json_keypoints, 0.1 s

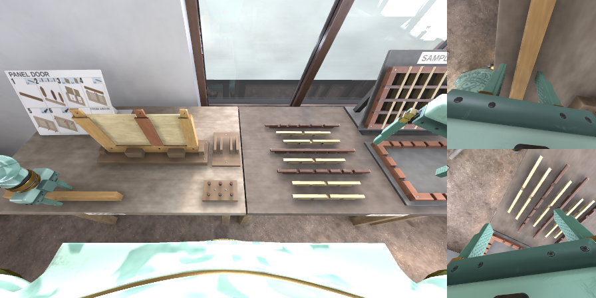R 307 -419 328, 0 0 -100, 71 71 0, 110. L 306 618 37, 0 0 -100, 100 0 0, 52. Base. Head 0 55. Camera 122 0 611, 57 0 -82, 0 -100 0
{"right": {"points": [306.6, -418.9, 447.6, 261.2, -465.4, 327.6, 353.2, -373.5, 327.6]}, "left": {"points": [305.7, 618.6, 157.4, 342.0, 618.6, 37.5, 270.2, 618.4, 37.3]}, "base": [0.0, 0.0, 0.000], "head": [0.001, 0.961]}

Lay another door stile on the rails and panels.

{"right": {"points": [306.4, -419.3, 447.6, 261.0, -465.7, 327.6, 353.0, -373.9, 327.6]}, "left": {"points": [305.7, 619.0, 150.6, 322.0, 619.0, 30.6, 290.2, 619.0, 30.5]}, "base": [0.0, -0.1, 0.000]}
